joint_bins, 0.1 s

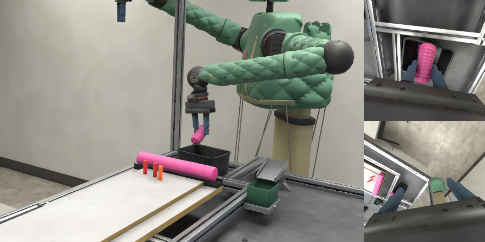R joints 114 10 -92 74 -68 98 -115, 816 133 644, 0 0 -100, 0 -100 0, 110. L joints 97 85 -111 124 78 -86 78, 549 535 232, -6 15 -99, 62 -77 -15, 35. Torso joints 789. Camera 1056 2173 640, -25 -95 -21, -97 24 4

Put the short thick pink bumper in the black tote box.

128 128 128 128 128 128 128 255 127 130 128 130 131 128 128 74 128
